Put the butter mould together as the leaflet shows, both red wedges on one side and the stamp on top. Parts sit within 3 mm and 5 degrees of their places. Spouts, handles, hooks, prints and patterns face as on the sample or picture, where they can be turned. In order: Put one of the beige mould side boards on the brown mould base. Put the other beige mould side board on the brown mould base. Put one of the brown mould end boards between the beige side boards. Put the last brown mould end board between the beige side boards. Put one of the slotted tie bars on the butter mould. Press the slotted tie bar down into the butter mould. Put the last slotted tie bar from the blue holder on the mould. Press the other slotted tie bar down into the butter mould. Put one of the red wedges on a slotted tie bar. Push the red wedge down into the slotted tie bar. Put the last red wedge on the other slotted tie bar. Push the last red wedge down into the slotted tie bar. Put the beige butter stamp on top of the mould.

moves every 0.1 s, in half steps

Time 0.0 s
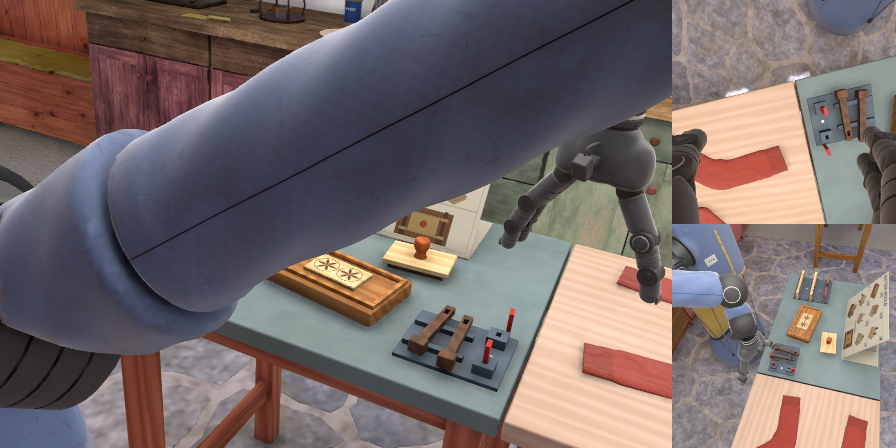C527 R584600439500600500427500569152t500408677i515590678m485590678e560490334

R497496500t500501500i500499500m500499500
R497500500t500509500i500491500m500491500
R497504500t500512500i500488500m500488500
Rt500511500i500489500m500489500
R496500501t500509499i500490499m500490499
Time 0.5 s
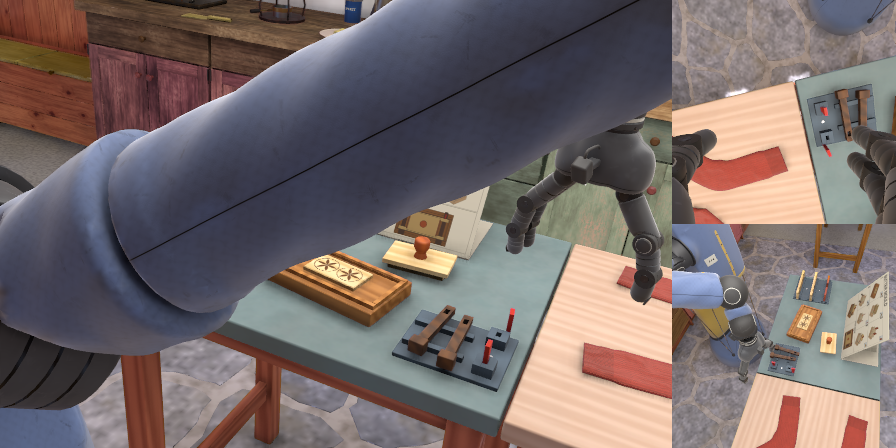C527 R584601439500600500427500569136t500420677i515578679m485578679e560490334

Rt500507499i500489499m500489499
Rt500506500i500489500m500489500
Rt500506500i500488500m500488500
Rt500507500i500488500m500488500
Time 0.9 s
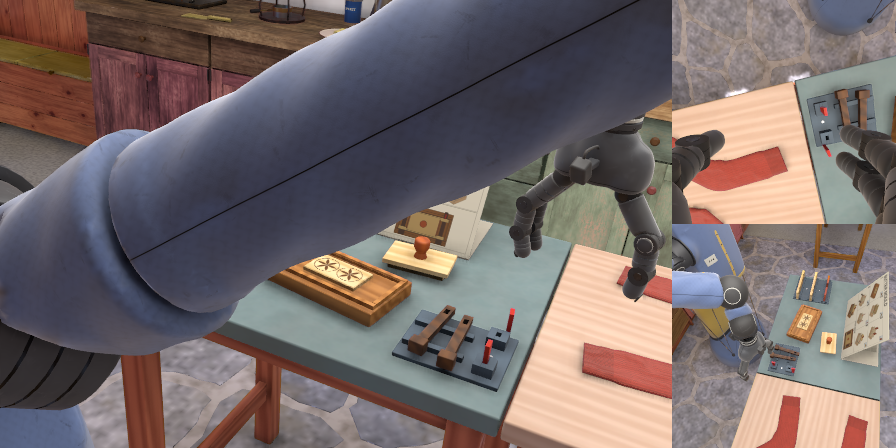C527 R584601439500600500427500569115t500428677i515565678m485565678e560490334

R497496500t500508500i500488500m500488500
R494494499t500508500i500488500m500488500
Rt500509500i500488500m500488500
Rt500509500i500488500m500488500
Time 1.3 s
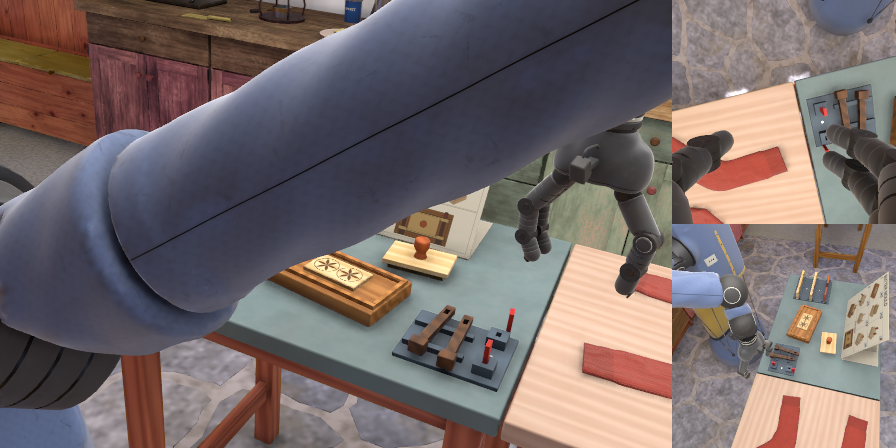C527 R584601439500600500427500569091t500437677i515551678m485551678e560490334

Rt500509500i500488500m500488500
Rt500509500i500488500m500488500
Rt500510500i500488500m500488500
Rt500512500i500488500m500488500 B500504502
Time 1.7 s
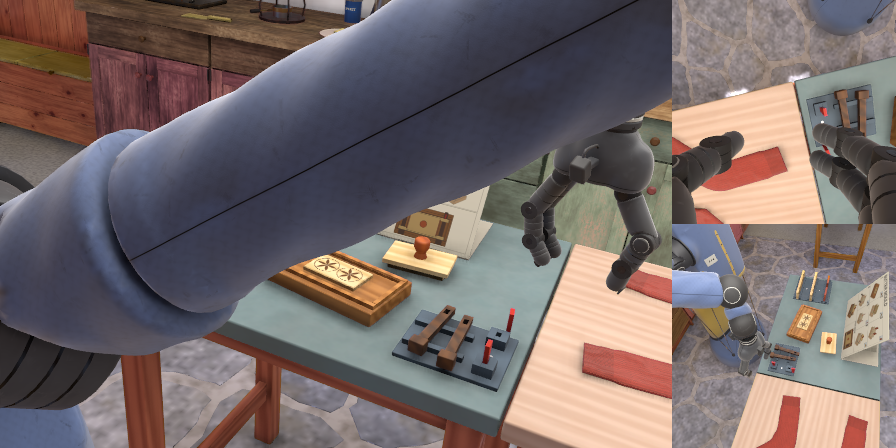C527 R584601439500600500427500569066t500449677i515537678m485537678e560490334

Rt500512500i500489500m500489500 B499512507
Rt500512500i500495500m500495500 B498522513
Rt500512500i500496500m500496500 B497531518
Rt500512500 B496540523
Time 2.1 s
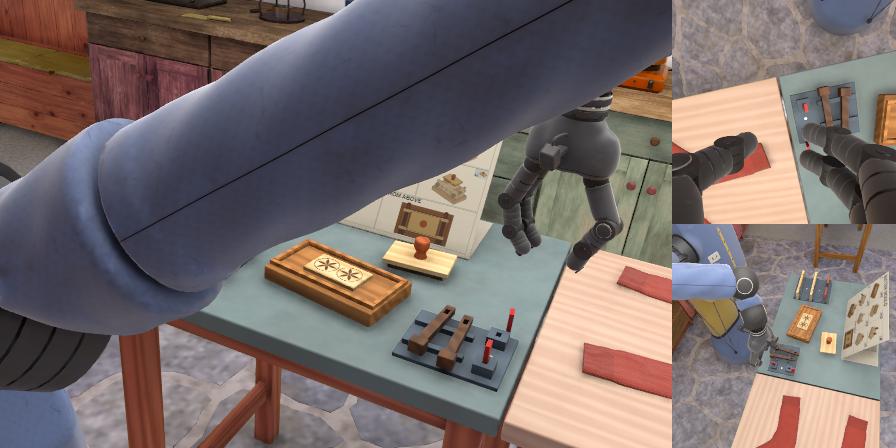C527 R575601451500600501425499566042t500463677i515528678m485528678e555490345

Rt500502499i500497499m500497499 B495548528
Rt500511496i500489497m500489497 B494555533
Rt500502500i500499500m500499500 B493560535
Rt500512497i500494498m500494498 B492565538
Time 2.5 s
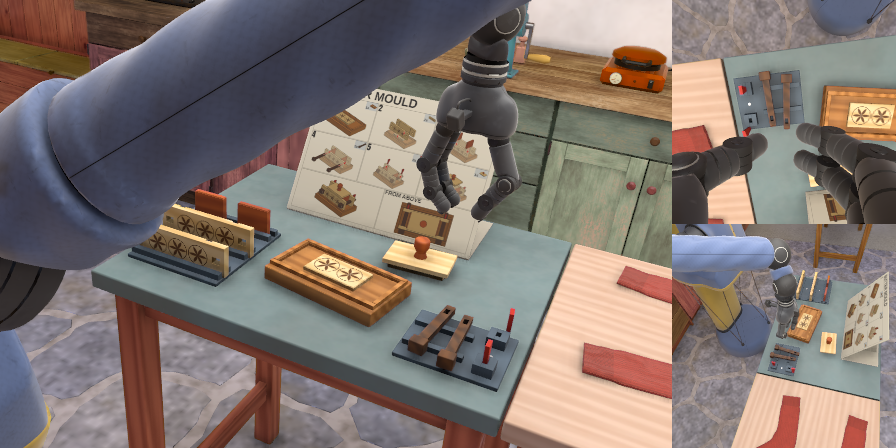C527 R550601481500600500419500559025t500473675i515521676m485521676e539490374

Rt500498502i500505502m500505502 B492568540
Rt500499501i500504501m500504501 B492570542
B492570541
Rt500499501 B491569541
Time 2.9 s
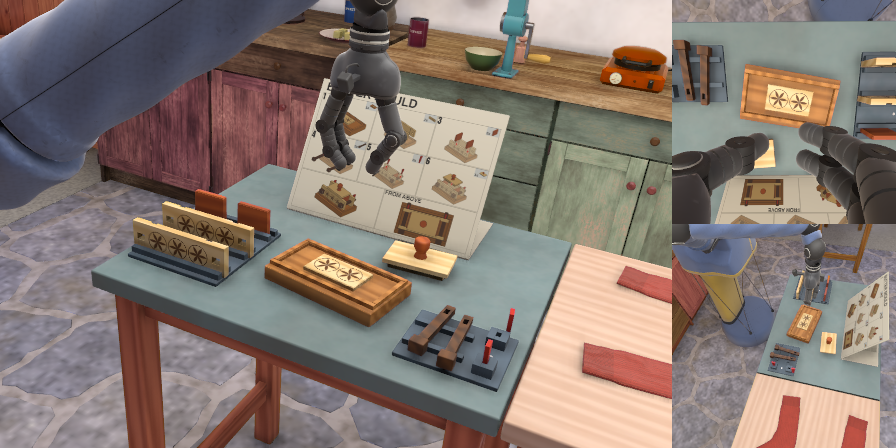C527 R517601512500600500413500550028t500473676i515524678m485524678e515490408

B492567540
B493563537
B494559534
B494553531
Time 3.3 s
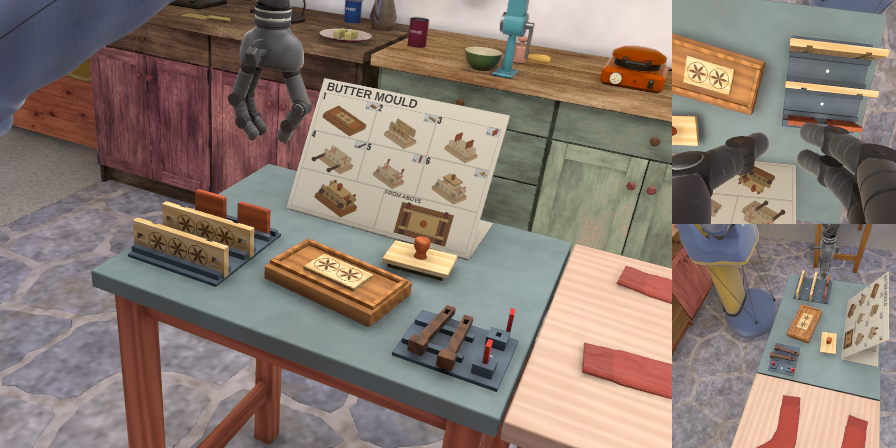C527 R474601544500600500408500539030t500473677i515525678m485525678e489490437

B495544527
B496536522
B497528516
B498519510
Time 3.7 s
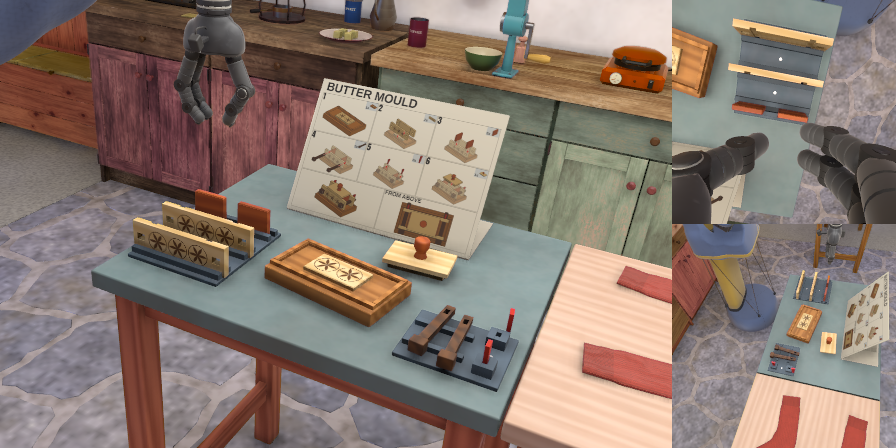C527 R451601559500600500405500532030t500473677i515525678m485525678e472490453

B499509505
hold
hold
hold
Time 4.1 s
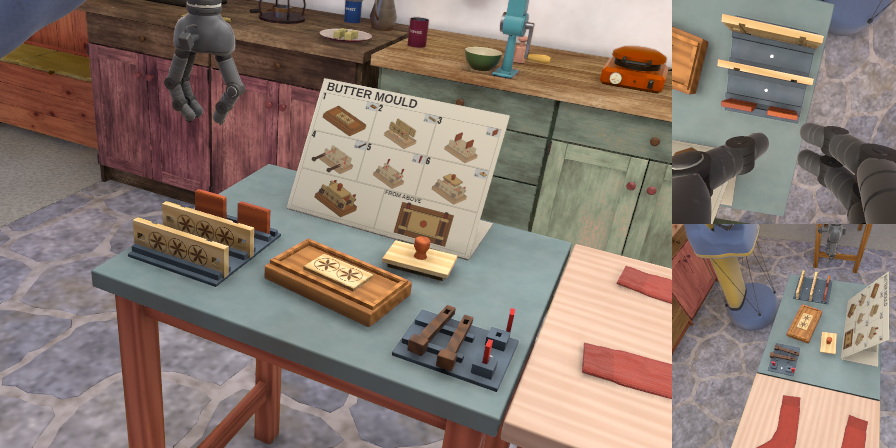C527 R448601561500600500405500532030t500473677i515525678m485525678e470490455

hold
R494500495500492500500
R499508488500482500500
R504518478500470500500
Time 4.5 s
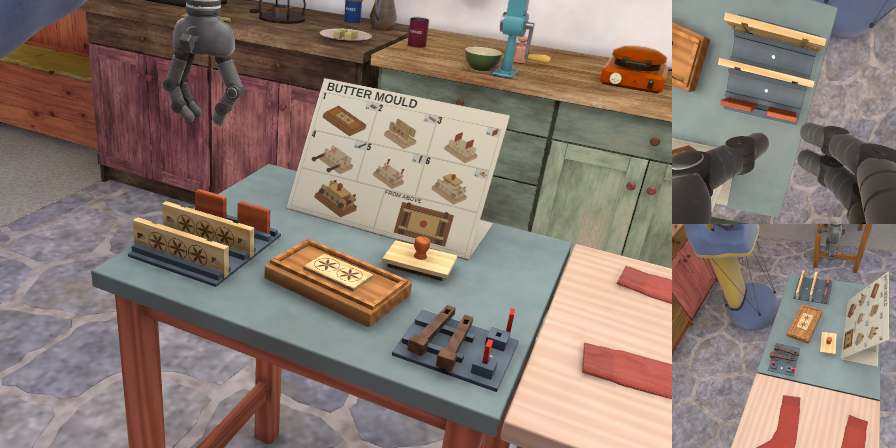C527 R447602560500600500403500526030t500473677i515525678m485525678e470491454

R505526469500456500500
R505532462500444500500
R504538458500438500500
R504538458502436499500e522524472
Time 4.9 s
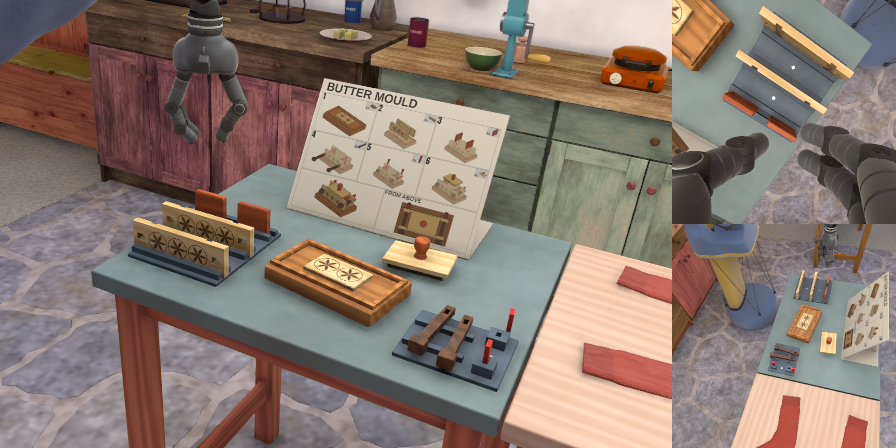C527 R449609552500600500401500488030t500473677i515525678m485525678e473492449

R504540458500434500500e522526472
R505540459500434500500e519524474
R506542461500434500500e517520476
R505542462499436498500e518522480
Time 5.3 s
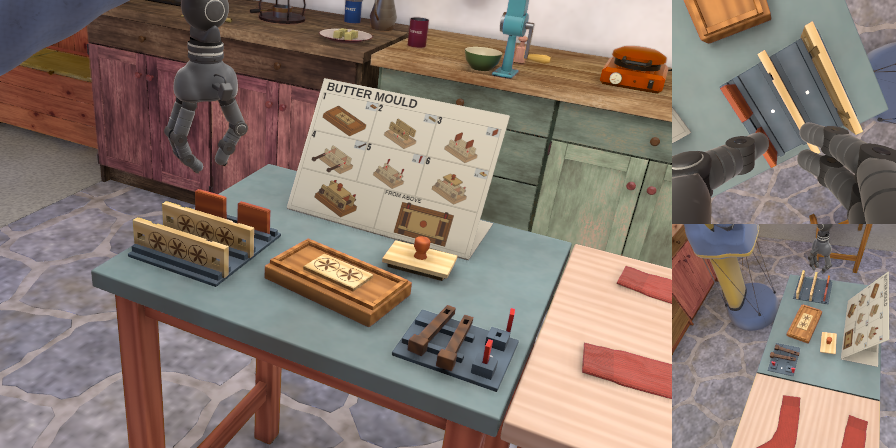C527 R451619544500600500418500443030t500473677i515525678m485525678e476496443

R503542463499438498500
R502538472500446500500
R500532480500454500500
R501522487500468500500
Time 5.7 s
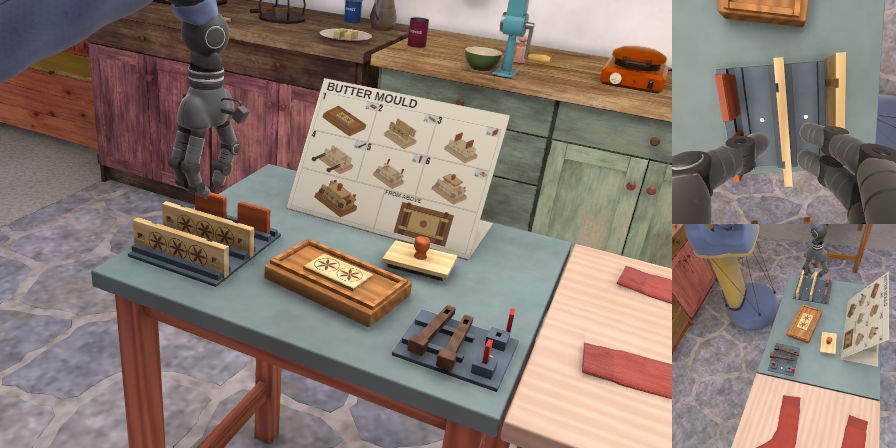C527 R452627538500600500447500415030t500473677i515525678m485525678e479500440

R498514494500480500500
hold
hold
hold
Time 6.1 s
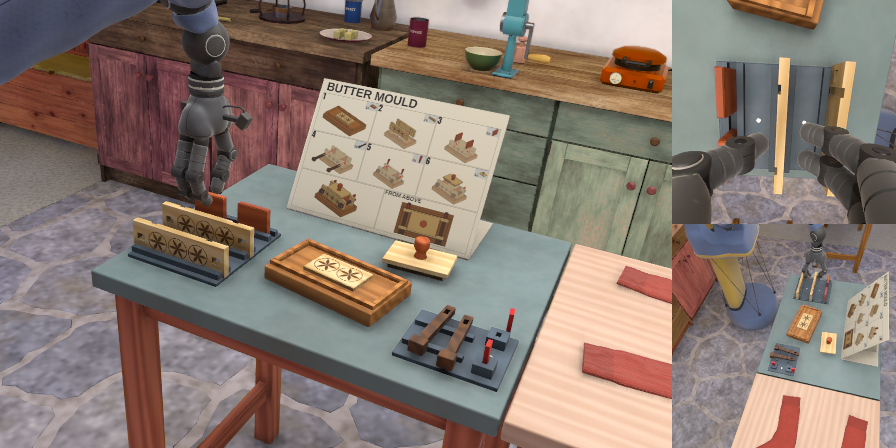C527 R452630537500600500455500411030t500473677i515525678m485525678e479500440

hold
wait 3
R497508502500498500500t500503499i500498500m500498500
R494524505t500513496i500491498m500491498
R493542507t500503499i500498499m500498499
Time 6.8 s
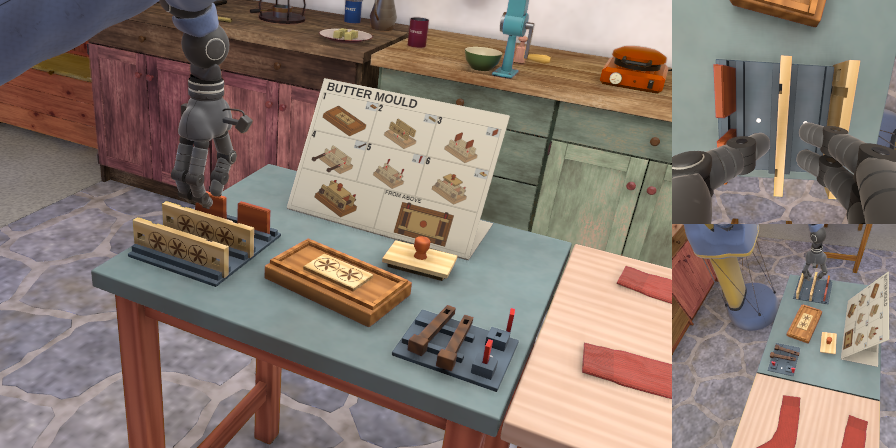C527 R452632538500600500456500410024t500476676i515523678m485523678e479501442

R493552507t500512496i500490497m500490497
R495552504t500497502i500501501m500501501
R497544500t500505499i500495499m500495499
R497528500t500493503i500505502m500505502
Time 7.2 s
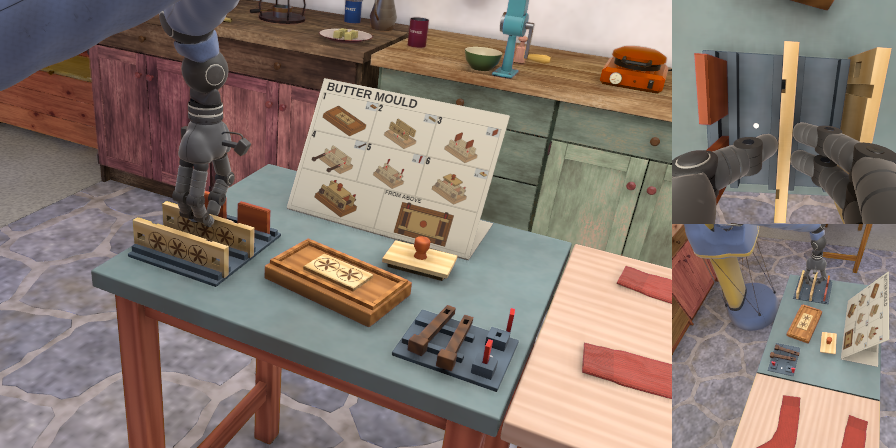C527 R451642539500600499456500410014t500482674i515518676m485518677e481505448

R496516498
R496504498
Ri500502501m500502501
R499498498
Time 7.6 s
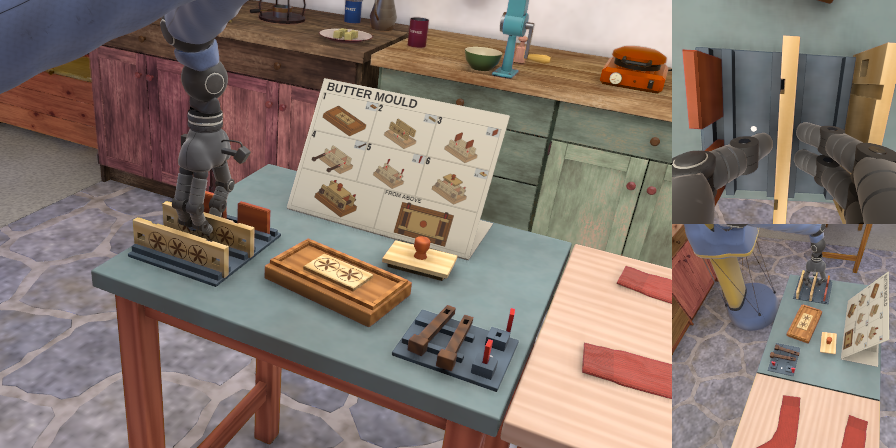C527 R451646539500600500456500410023t500477676i515522678m485522678e481506449

hold
hold
R497496500
Rt500505500i500494500m500494500
hold
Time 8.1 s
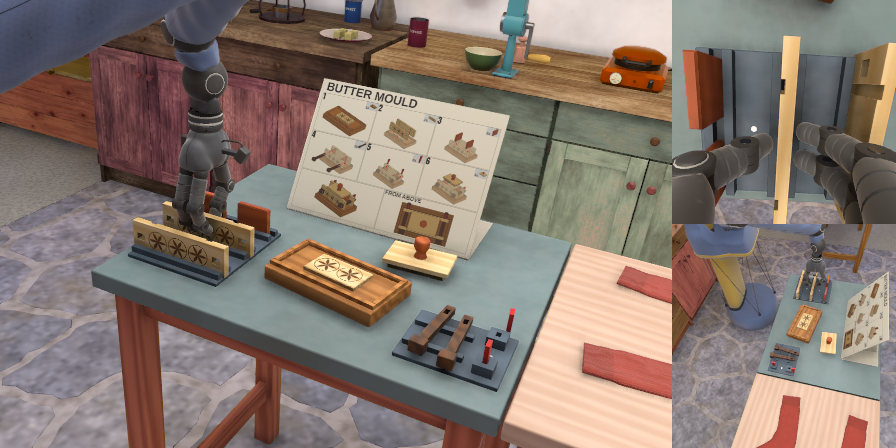C527 R451646539500600500456500410019t500479677i515520678m485520678e481506448

Rt500505500i500494500m500494500
Rt500505500i500494500m500494500
Rt500505500i500494500m500494500
Rt500501499i500499499m500499499
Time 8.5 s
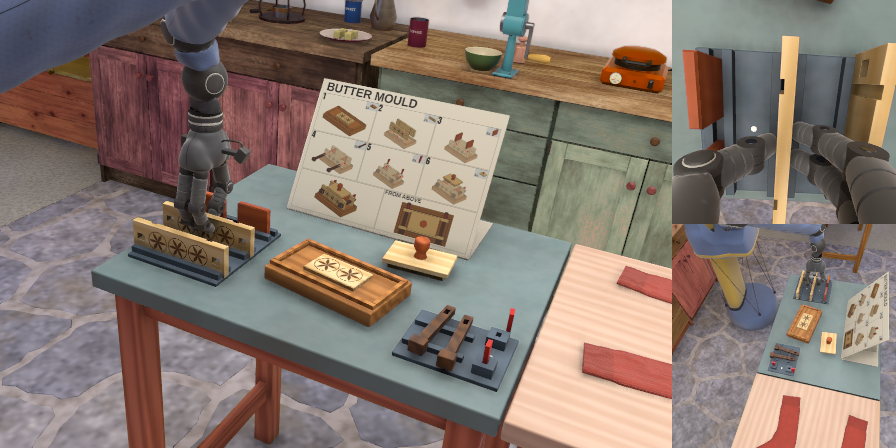C527 R451646539500600500456500410011t500483677i515516679m485516679e481506448

Rt500506497i500495497m500495497
Rt500512495i500491496m500491496
Rt500516493i500488495m500488495
hold
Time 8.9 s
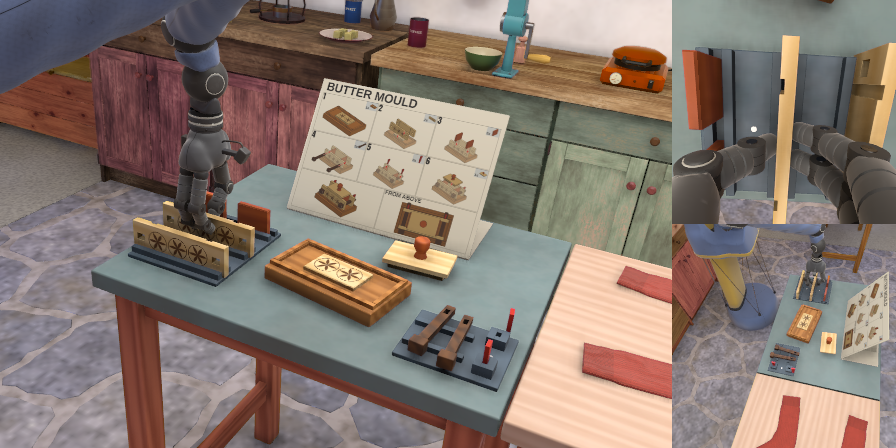C527 R451646539500600500456500410008t500484676i515515678m485515678e481506449

Rt500514494
Rm500488495
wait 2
R497484500
R499470498e504500485
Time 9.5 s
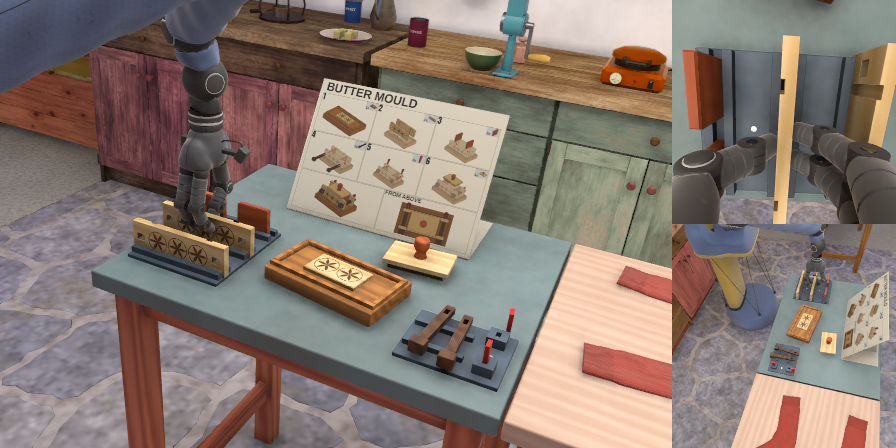C527 R451646539500600500456500410008t500484676i515515678m485515678e481506448

R507448493
R518434484
R544438468500504500500
R568454451500508500500
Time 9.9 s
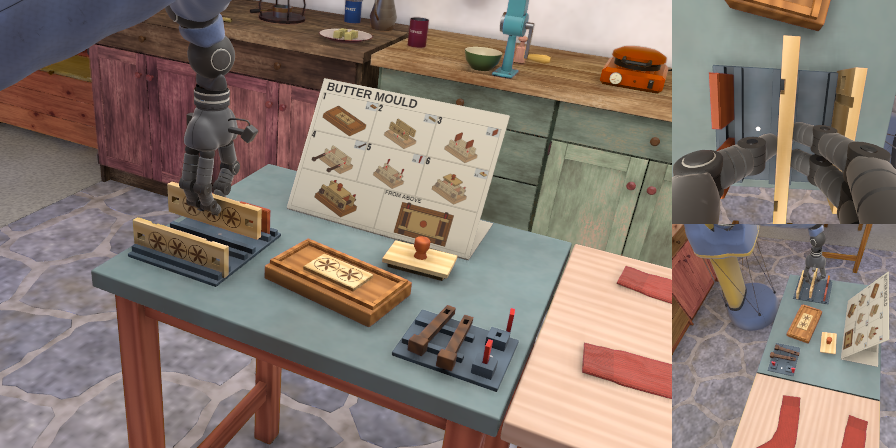C527 R456634536500600500455500411008t500484676i515515678m485515678e481503438

R583472440499508498500
R586484438497508500500e522538420
R587492440497508500500
R587496440499508498500
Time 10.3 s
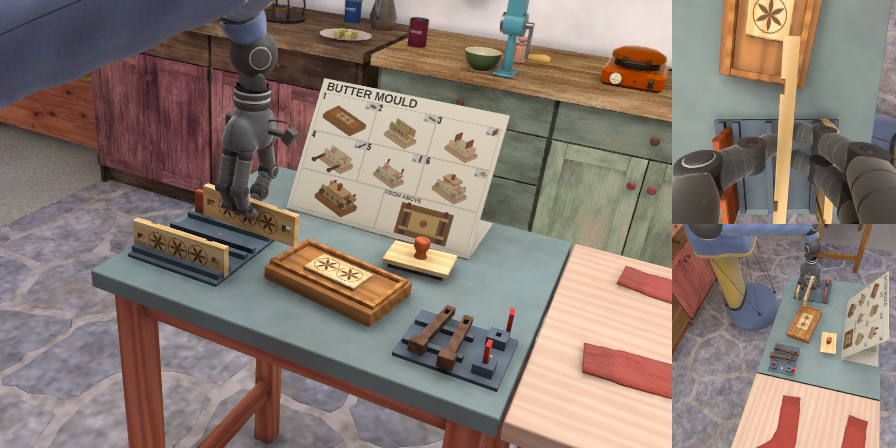C527 R475630523499600500450500414008t500484676i515515678m485515678e485511419

R586494438498508497500e495498445
R588494437498508497500e477460458
R587494440498508497500e479468461
R581500442499508498500e495504459
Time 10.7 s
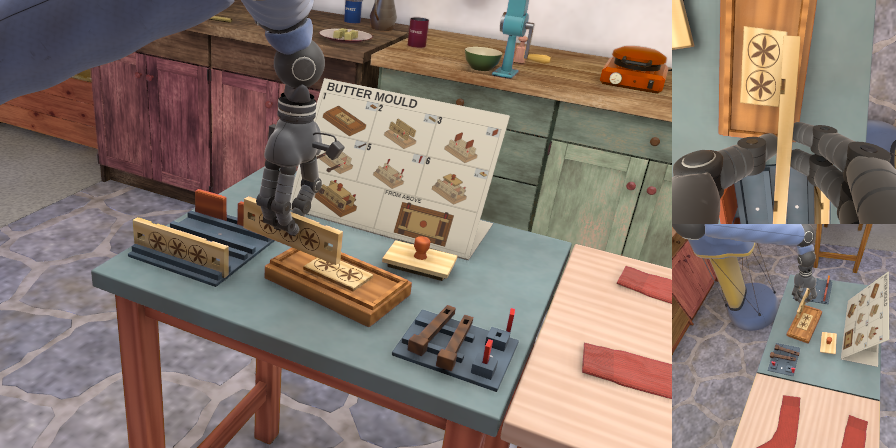C527 R493630511500600500445500417008t500484676i515515678m485515678e483508408

R571510449499508498500
R557516459
R531518475498504497500
R513516488
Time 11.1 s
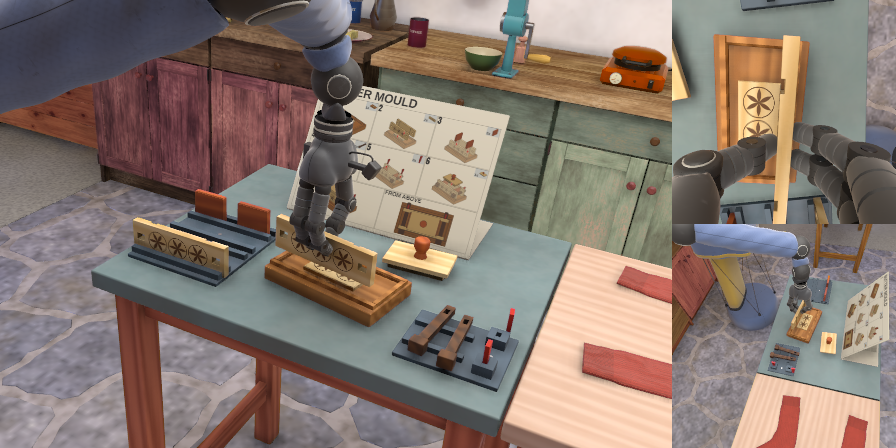C527 R506633502499600499441499419008t500484676i515515678m485515678e484512401

hold
hold
hold
hold
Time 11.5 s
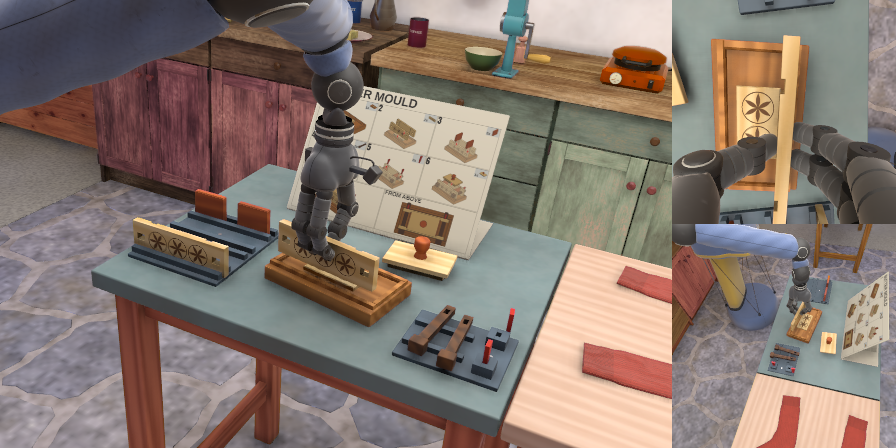C527 R507635502500600499441499419008t500484676i515515678m485515678e484512401

R499500498
R499504498
R498506497
R498508497499500498500
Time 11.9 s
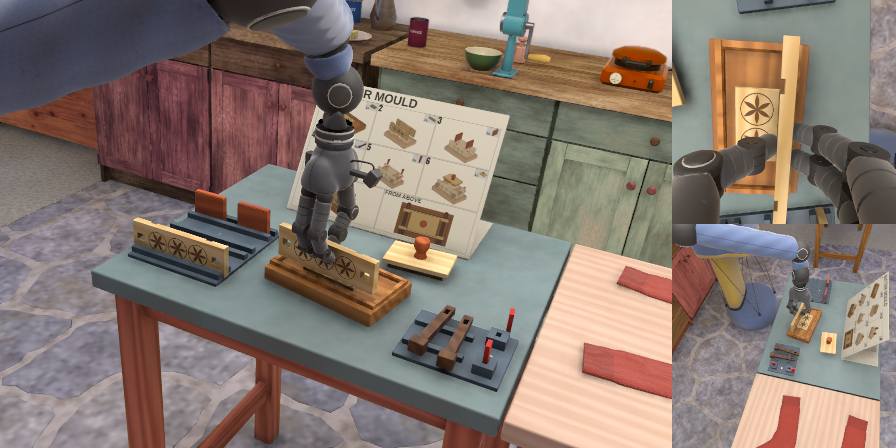C527 R507636501501600499441499419008t500484676i515515678m485515678e484513402

R499508498
R497508500
R497506500
R498508497
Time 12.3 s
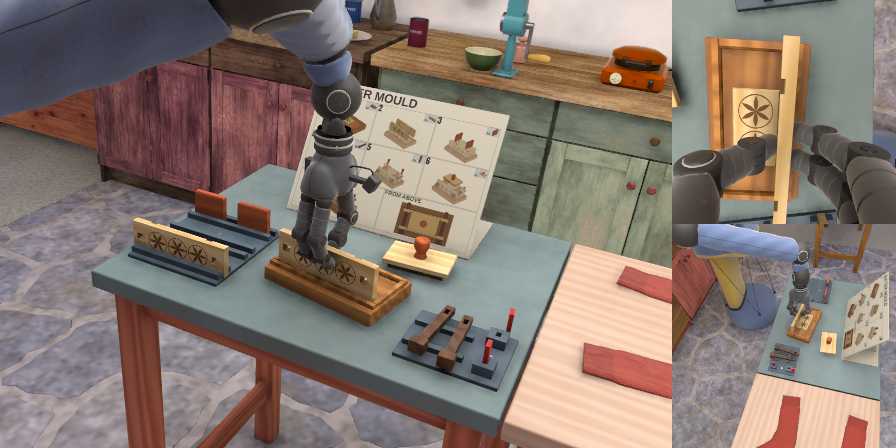C527 R507638502501600498441499419008t500484676i515515678m485515678e485514403

R499508498
R497508500
R497506500
R496506498
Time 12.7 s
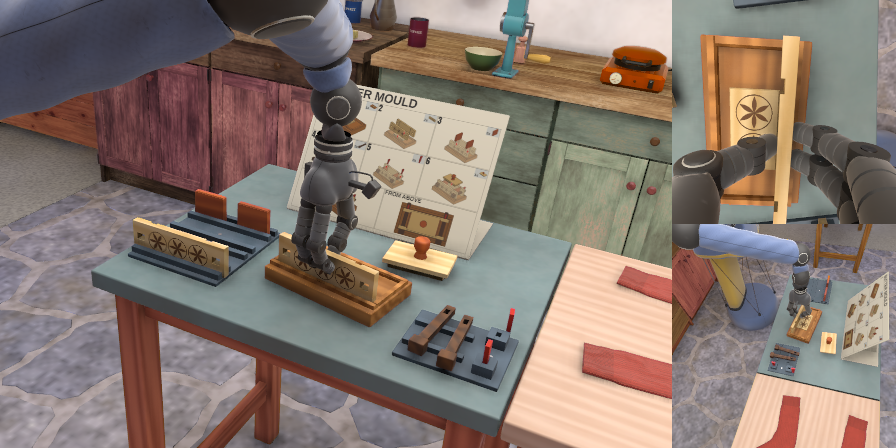C527 R507641501501600498441499419008t500484676i515515678m485515678e485515403

R497502500
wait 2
Rt500510496i500491497m500491497
R498496497t500504499i500497499m500497499
Rt500499500i500501500m500501500
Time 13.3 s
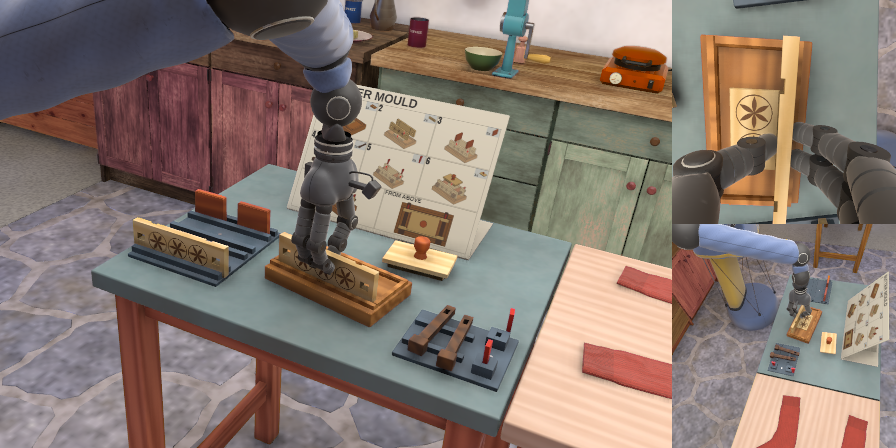C527 R507641501501600498441499419009t500483676i515515678m485515678e486515403

Rt500498500i500502500m500502500
Rt500497500i500503500m500503500
Rt500496500i500504500m500504500
R497496500t500491500i500508500m500508500
R497492500t500493500i500507500
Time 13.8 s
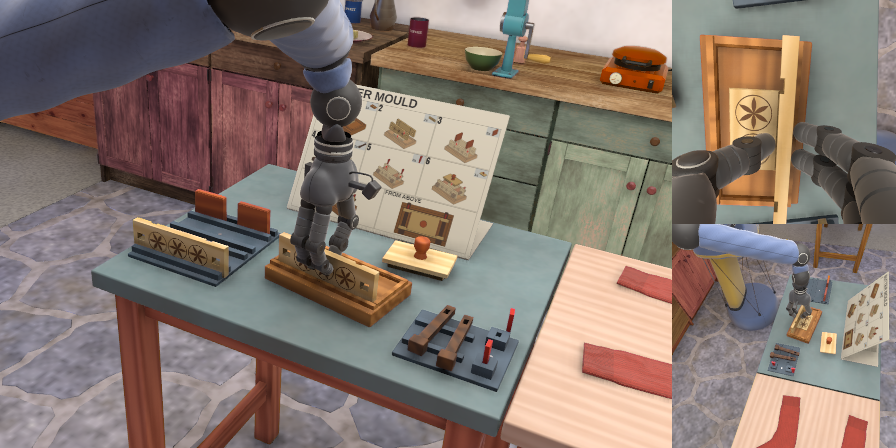C527 R507641501501600498441499419020t500478676i515520678m485520678e485515403

R497482500
R493468500
R482450503500498500500i500501500m500501500
R463442510m500501500
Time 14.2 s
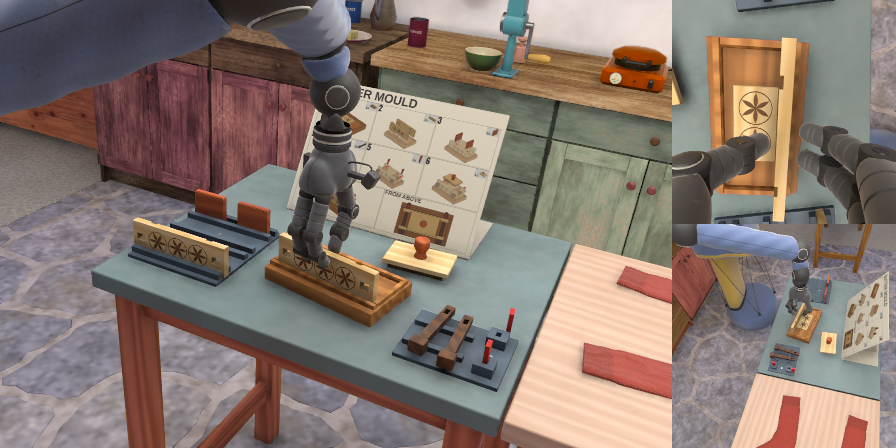C527 R506635502501600498441499419029t500474676i515525678m485525678e484512402

R432452519500496500500
R407470525501492502500
R397486528501492502500
R396494530501492502500
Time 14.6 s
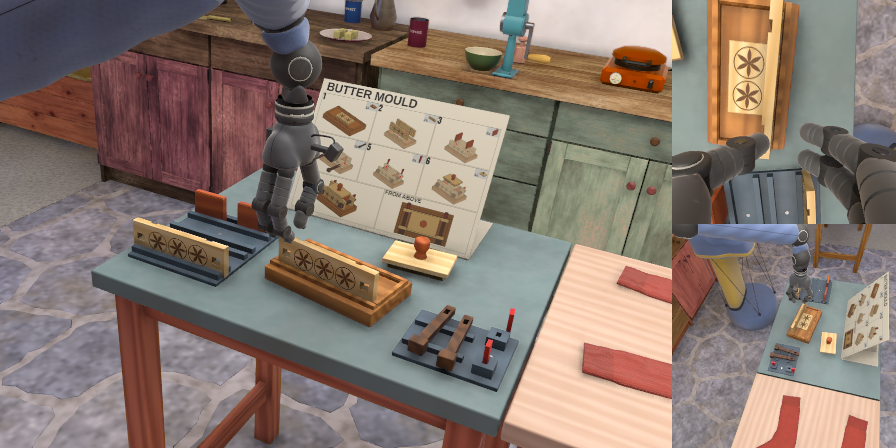C527 R489628507501600499445500416029t500473676i515525678m485525678e482507404

R393496530501492502500
R393498530501492502500
R393498530501492502500
R393498530502494503500
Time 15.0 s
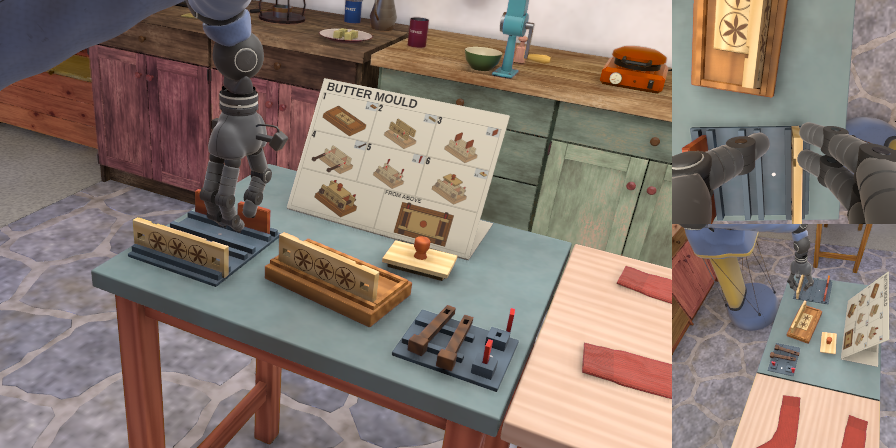C527 R467628513502600499450500413029t500473676i515525678m485526678e480501414

R395500529502494503500
R405504526501492504500
R420510523
R438516517501496502500
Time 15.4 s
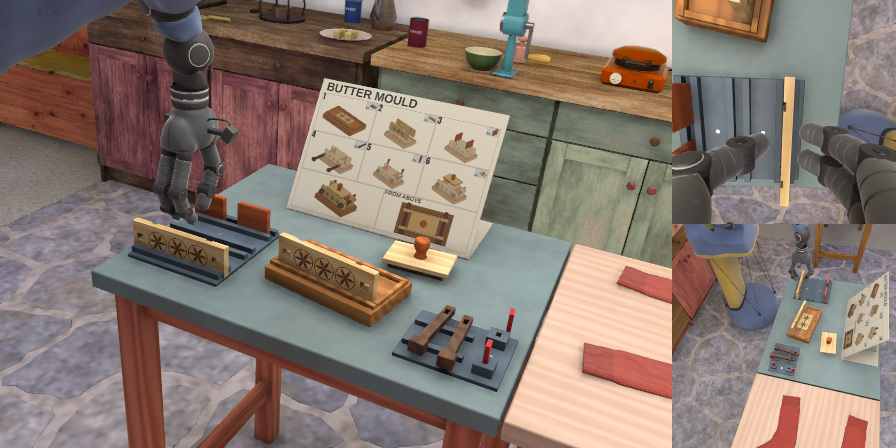C527 R449629519501600499454500411029t500473676i515525678m485526678e477496426

R463518510
R479516505502498503500
hold
R496500498
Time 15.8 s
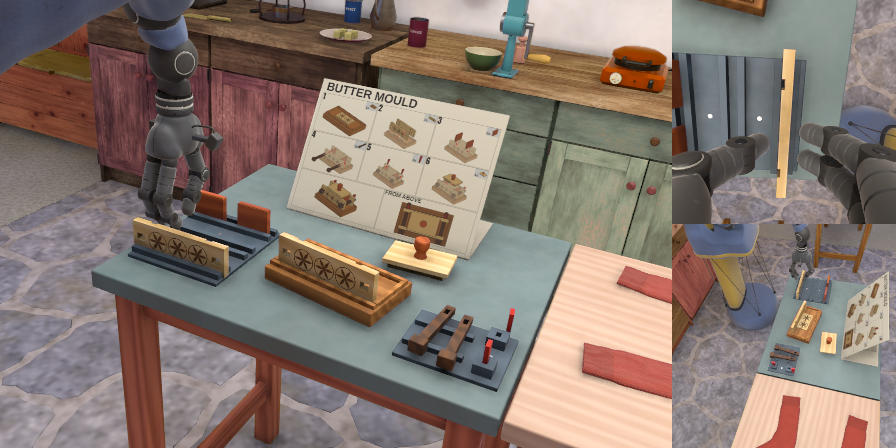C527 R442633521500600500455500410029t500473676i515525678m485526678e477496430

hold
hold
R497506500
R499518498t500504499i500497499m500497499
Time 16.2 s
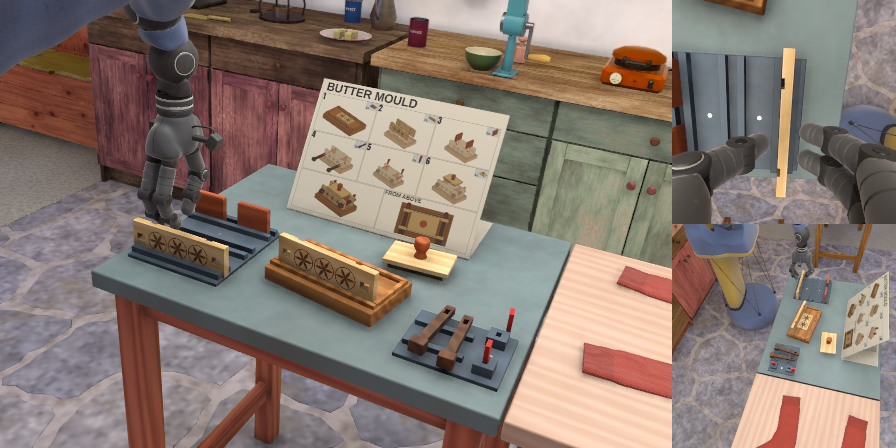C527 R442634521499600500455500410029t500473676i515525678m485526678e478496431

R499532498500498500500t500503500i500497500m500497500
R499542498t500504499i500497499m500497499
R497540500t500508497i500493498m500493498
R497530500t500501500i500499500m500499500
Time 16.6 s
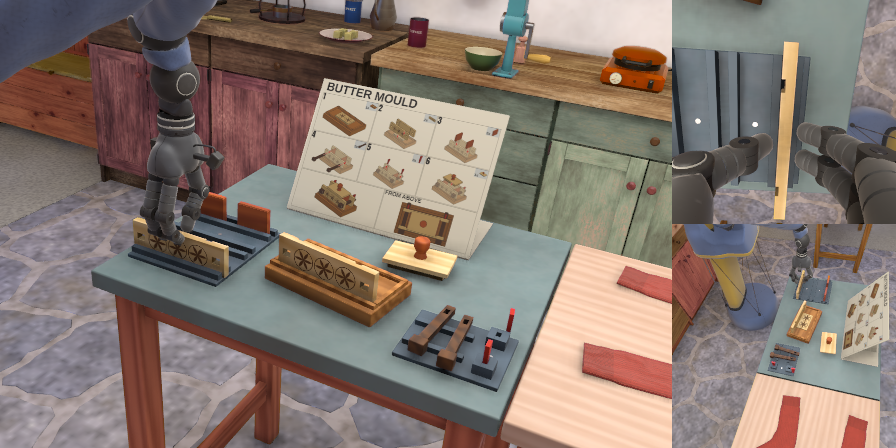C527 R442642521499600500456500410021t500478675i515521677m485522677e479500435

R496520498t500505499i500496499m500496499
R496512498502500499500t500498501i500501501m500502501
Rt500497501i500502501m500502501
hold
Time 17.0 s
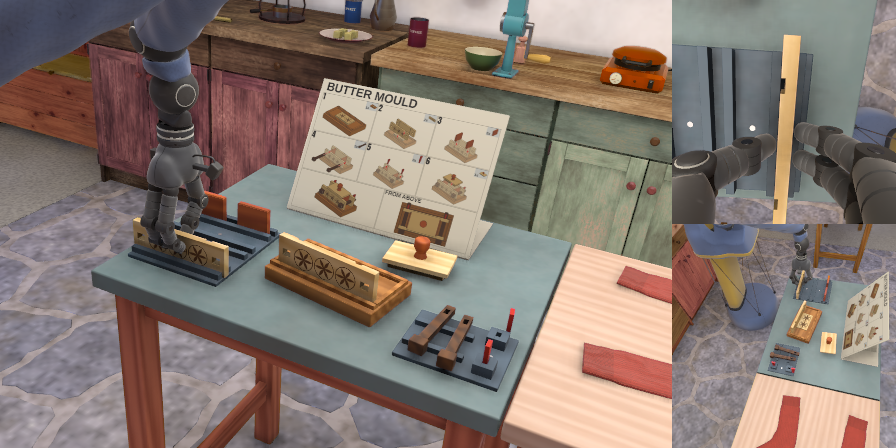C527 R442646521500600500456500410018t500480675i515520677m485521677e480501436

hold
Rt500503501i500496501m500496501
Rt500503501
Rt500504500i500495500m500495500
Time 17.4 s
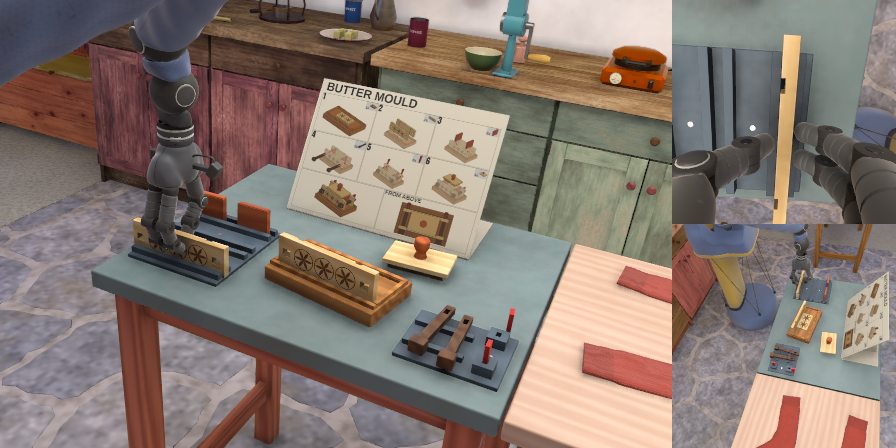C527 R442646521500600500456500410019t500479676i515520678m485520678e480501436

Rt500505500i500494499m500494499
Rt500505500i500494500m500494500
Ri500494500m500495500
Rt500503499i500497499m500498499
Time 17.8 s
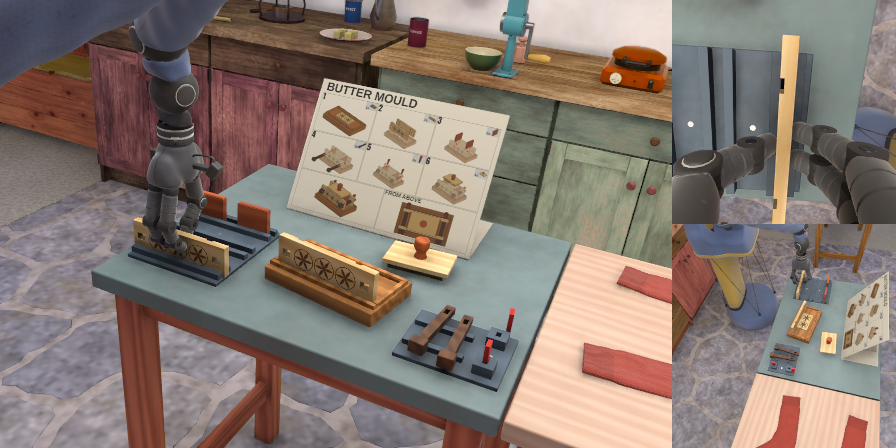C527 R442646521500600500456500410010t500482677i515515679m485515679e480501436

Rt500509496i500493497m500494497
Rt500514493i500489494m500490495
Rt500515493m500489495
Rt500516493i500487494m500488495
Ri500487495
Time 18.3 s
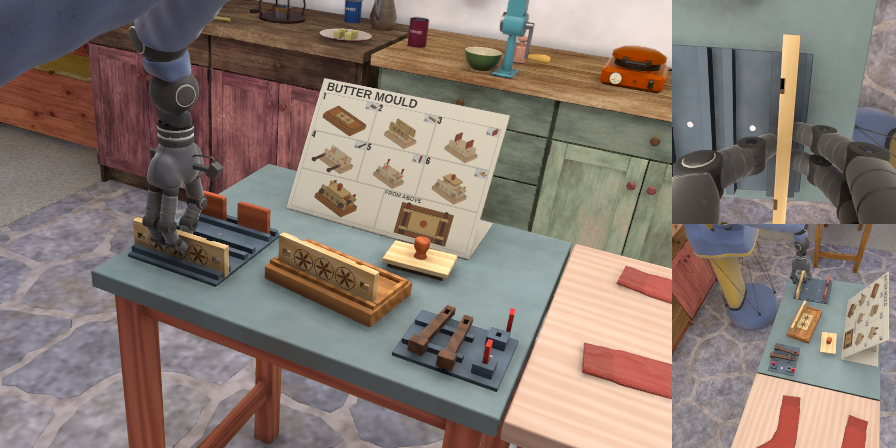C527 R442646521500600500456500410008t500484676i515514678m485514678e480502436

Rt500515494
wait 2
R499484498
R499470498500502500500
R500452500500508500500e497492475
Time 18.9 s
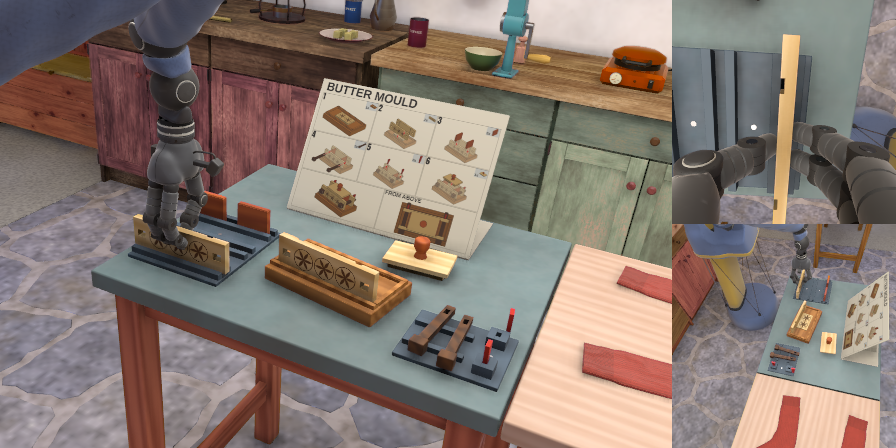C527 R442644520500600500456500410008t500484676i515514678m485514678e480500434

R503438500499520498500e495488469
R512434499499538498500e494488465
R522440499500554500500e496494461
R533450498500562500500e502500462
